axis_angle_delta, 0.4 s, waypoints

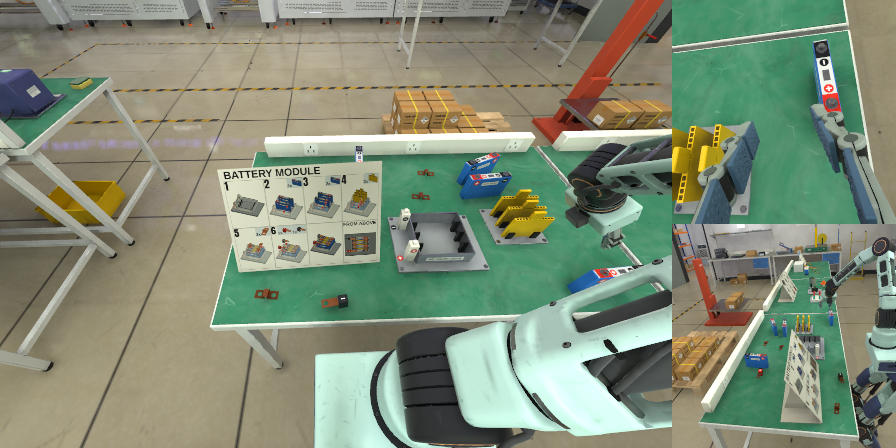R 331 -489 1007, 12 -65 -75, -98 -19 0, 57. Base. Camera -4 132 1485, 62 -3 -78, -4 -100 0

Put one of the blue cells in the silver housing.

position: -5.5 -11.9 -5.8; rotation: 0.12 0.03 -0.99 6.9
base: 0.0 0.0 0.0
